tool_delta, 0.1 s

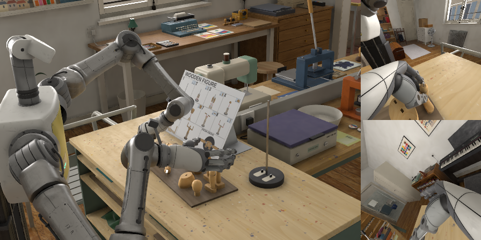R 66 612 1191, 62 15 77, 76 15 -63, 104, tips 9 -10 133, 25 112 135, 7 113 135, -11 113 131. L -180 862 1762, -16 87 47, 95 0 32, 15, tips 16 -34 134, 26 -66 136, 7 -65 135, -11 -44 65. Base. Camera 939, -2 40 91, 100 5 0

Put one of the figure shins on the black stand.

R500500500500500500500t500500500i500500500r500500500 L508500486500500500485t501486496i498509497m500504498r500499497 B500500500
